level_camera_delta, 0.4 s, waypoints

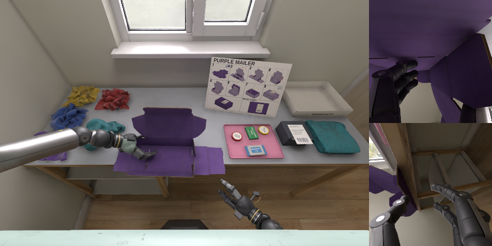R 187 778 216, -63 24 74, 16 97 -19, 92, tips 0 -52 145, 23 12 147, 0 57 147, -23 12 147. L -163 682 385, 82 56 14, -8 -14 99, 54, tips 0 38 145, 23 -34 144, 0 -33 147, -23 -33 147. Base. Head 0 52. Camera 1481, 0 79 62, 100 0 0

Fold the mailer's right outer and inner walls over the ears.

R493504522500500500501t500499500i500499500m500500500r500499500 L496515499503500502498t500498500i500499502m500500500r500500500 B500500500 E499499
